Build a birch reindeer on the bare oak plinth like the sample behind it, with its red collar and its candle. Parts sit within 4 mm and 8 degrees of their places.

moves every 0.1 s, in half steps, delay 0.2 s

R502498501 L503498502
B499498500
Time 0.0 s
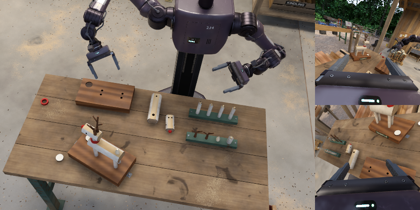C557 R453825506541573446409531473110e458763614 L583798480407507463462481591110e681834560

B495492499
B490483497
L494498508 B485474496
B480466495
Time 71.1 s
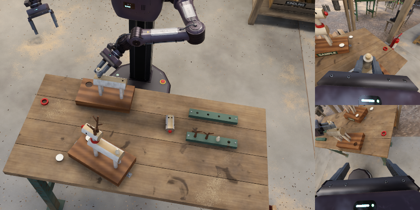C557 R365825577536573442407531482110e381763684 L437834512435551444434500575023e559782542

L503510502
hold
hold
hold
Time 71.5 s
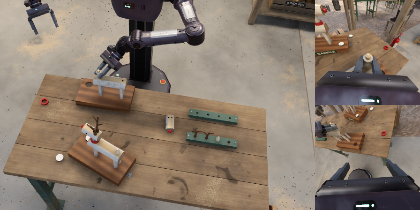C557 R365825577536573442407532482110e381763684 L437837512435551443434500575023e559784542

L502500501500500500518
hold
hold
hold
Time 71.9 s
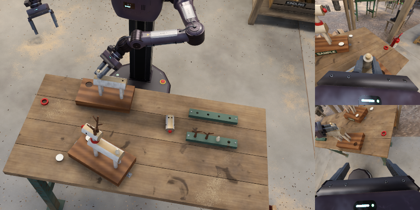C557 R365825577536573442407532482110e381763684 L437837512435550443434500575023e559784542

hold
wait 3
L503498502
R503500500500500500462 L505498504
R501506488499502502500 L513490510
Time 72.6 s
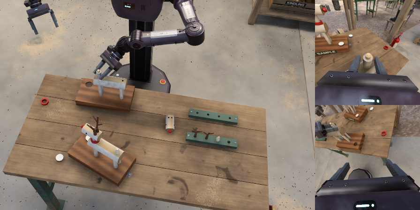C557 R365825577536573442407532482110e381763684 L437837512435551443434500575041e559784542

R501516473496506505500 L524482518
R501528456492510507500 L542472525500498500500
R501538440491514508500 L558466527500496500500
R500546427491516508500 L574468506500492500500
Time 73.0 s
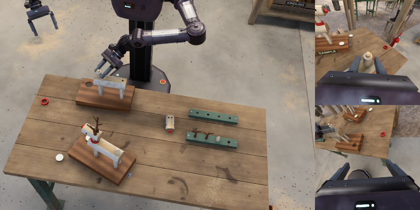C557 R365827574534573441406530483110e379764683 L440835514435551443434500575041e561783542

R499550419490518510500 L585476482501488498500
R499552416490518513500 L591486464504484498500e564486532
R498552418490518513500e454532442 L593496455504482498500e560490534
R497552419490518513500e456534436 L592506452501482498500e559500538
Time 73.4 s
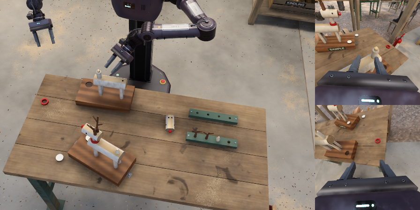C557 R365837558523570433403524492072e372769676 L455829515439551440430500571041e574781547

R498552418490520513500 L591514454501484498500e558504540
R498552418492518514500 L591522457502484497500
R499552419492518514500 L590530455502482497500
R498552420492518514500 L587536456501482498500
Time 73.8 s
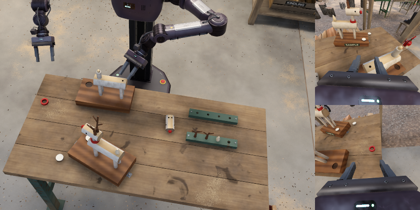C557 R364849539507567426401515504072e362776662 L475830505448553434421499562041e588780556

R497552422492516514500 L585540459501484498500
R497554425493514512500 L583544461501484498500
R496556429494514511500 L582550462501484498500
R495554441495510509500 L579552463503486500500e520510523
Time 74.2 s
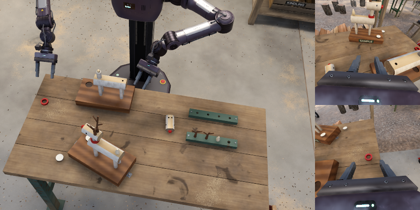C557 R363861521491562422401505516072e356784642 L494838495457555428414500551041e598783564

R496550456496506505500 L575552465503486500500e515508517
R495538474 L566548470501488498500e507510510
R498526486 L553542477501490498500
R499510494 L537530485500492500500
